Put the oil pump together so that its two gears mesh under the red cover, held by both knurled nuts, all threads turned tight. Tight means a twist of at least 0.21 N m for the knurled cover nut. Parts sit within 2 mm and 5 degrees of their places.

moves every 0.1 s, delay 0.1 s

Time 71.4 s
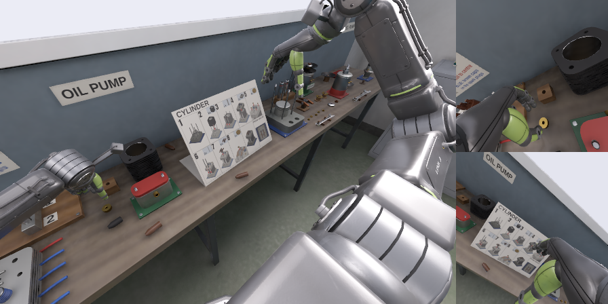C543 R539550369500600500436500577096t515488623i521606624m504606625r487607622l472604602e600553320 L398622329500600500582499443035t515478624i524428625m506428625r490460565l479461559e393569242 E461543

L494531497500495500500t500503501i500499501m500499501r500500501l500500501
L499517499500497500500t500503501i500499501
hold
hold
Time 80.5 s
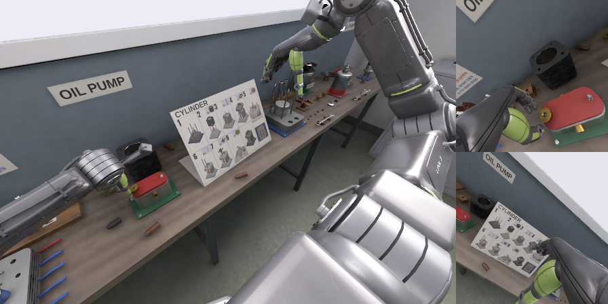C543 R538550369500600500436500577096t515488623i521606624m504606625r487607622l472604602e599553320 L418617328500600500576500435029t517477625i523433626m506433626r490460566l478461559e397570247 E461543

L536500515t498498500
L534500533t499500500
L521499537
L499499528t501500500i500505499m501507498
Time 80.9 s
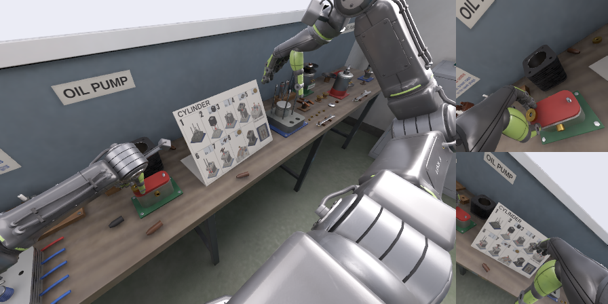C543 R539550370500600500436500577096t515488623i521606624m504606625r487607622l472604602e600553320 L431618336500600499576500435030t514474625i523431626m506427627r490460566l478461559e405571254 E461543

L473498504e492495495
L461498480e473497477
L469499464e469501470
L483500458t491498499e475502473
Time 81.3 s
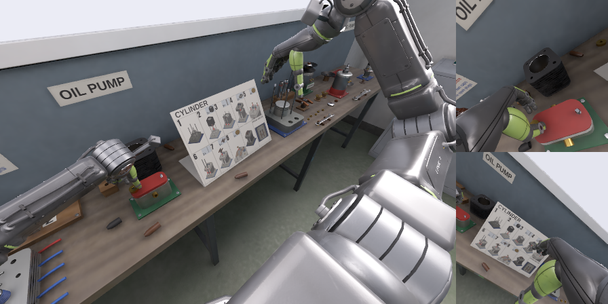C543 R538550369500600500436500577096t515488623i521606624m504606625r487607622l472604602e599553320 L421617335501600500575500434031t529478625i523433625m506433625r490460566l478461559e402570252 E461543

L504500472t488491498
L529499496t496497499
L536500521t499499500
L531499537
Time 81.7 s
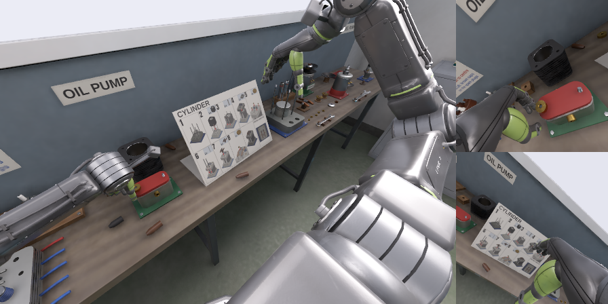C543 R539550370500600500436500577096t515488623i521606624m504606625r487607622l472604602e600553321 L425618327500600500576500435026t516473624i523432626m506433625r490460566l478461559e399571249 E461543

L516499536m500499500
L492498523m501506498
L469498497e485497488
L461499473e469497473
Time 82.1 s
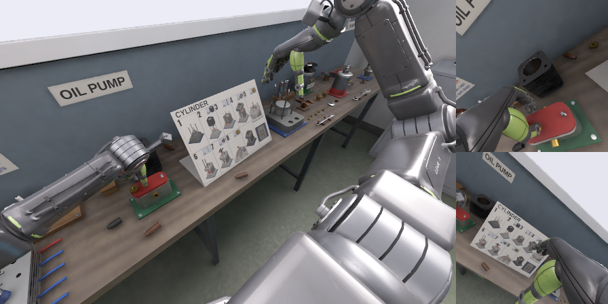C543 R539551369500600500436500577096t515488623i521606624m504606625r487607622l472604602e598553319 L426618340500600499576500435026t515473624i523433625m506433625r490460566l478461559e407571257 E461543

L474499461
L489501459t490501500
L509503473t479502501
L529506498t483502500
